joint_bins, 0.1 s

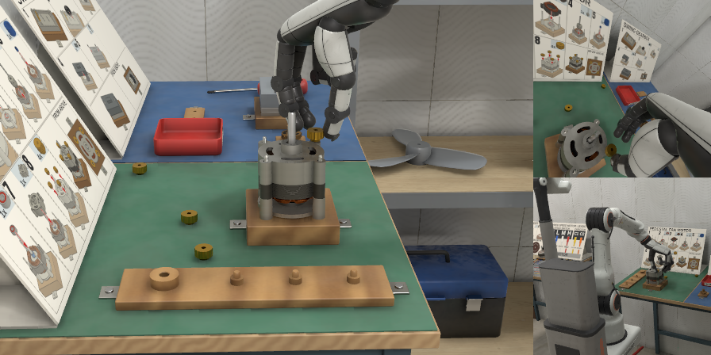R joints -4 -1 115 -57 63 65, 574 -64 127, 0 1 -100, 55 -83 -1, 29, tips 17 39 176, 33 88 177, 9 91 178, -14 57 94, -30 55 84. Torso joints 397. Camera 730 882 450, -9 -92 -39, -100 10 0

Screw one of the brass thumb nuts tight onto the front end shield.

127 130 126 128 129 128 50 128 128 128 128 128 128 128 128 128 128 128 128 128 128 128 128
